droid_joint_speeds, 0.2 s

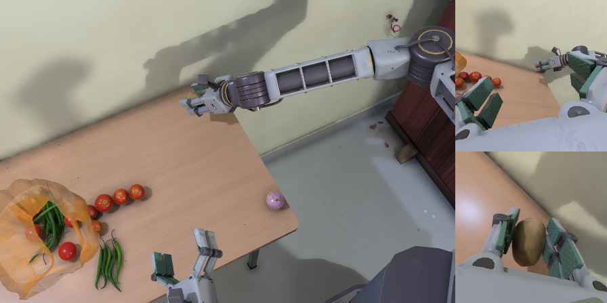R joints 80 59 -91 88 -133 50 59, 770 -415 99, 70 -15 -70, -21 -98 0, 47. L joints 17 3 -10 107 67 -56 173, 642 -2 217, 52 -85 -5, -64 -43 64, 111. Torso joints 251. Camera 458 270 1206, 14 -45 -88, -95 -31 0

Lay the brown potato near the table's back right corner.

[-0.12, -0.14, -0.10, -0.24, -0.12, -0.22, 0.10, 0.67, -0.01, 0.00, 0.00, 0.00, 0.00, 0.01, -0.02, 0.01, 0.007]
